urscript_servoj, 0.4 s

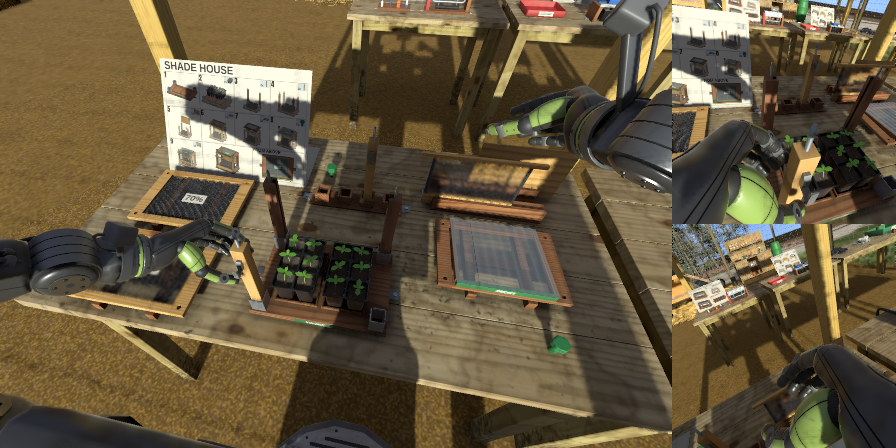R joints 82 54 -66 126 40 -79 130, 535 -153 364, 55 59 -59, 74 -67 2, 43, tips 16 18 124, 21 75 125, 4 76 126, -13 76 122, -28 78 109. L joints 31 99 -63 135 64 -7 67, 346 232 164, 3 -70 -72, -100 -3 -1, 42, tips 15 -18 124, 21 -75 126, 3 -76 125, -13 -76 122, -28 -78 110. Torso joints 462. Base. Head 11 50. Camera 97 15 607, 63 12 -76, 19 -98 0
servoj([1.4269, 0.9447, -1.1490, 2.2065, 0.6973, -1.3823, 2.2605]) # right
rq_move(142) # right
set_thumb([0.016, 0.018, 0.124]) # right
set_index([0.021, 0.075, 0.125]) # right
set_middle([0.004, 0.076, 0.126]) # right
set_ring([-0.013, 0.076, 0.122]) # right
set_little([-0.028, 0.078, 0.109]) # right
servoj([0.5468, 1.7241, -1.0938, 2.3517, 1.1085, -0.1295, 1.1742]) # left
rq_move(142) # left
set_thumb([0.015, -0.018, 0.124]) # left
set_index([0.021, -0.075, 0.126]) # left
set_middle([0.003, -0.076, 0.125]) # left
set_ring([-0.013, -0.076, 0.122]) # left
set_little([-0.028, -0.078, 0.110]) # left
set_torso([0.462])
set_base([0.000, 0.000, 0.0000])
set_head([0.1919, 0.8684])

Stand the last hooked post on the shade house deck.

servoj([1.4378, 0.8691, -1.2099, 2.0657, 0.7185, -1.2222, 2.1207]) # right
set_index([0.021, 0.076, 0.125]) # right
servoj([0.5588, 1.8165, -1.0638, 2.3371, 1.9456, -0.1257, 0.3890]) # left
rq_move(143) # left
set_base([0.000, 0.000, -0.0004])
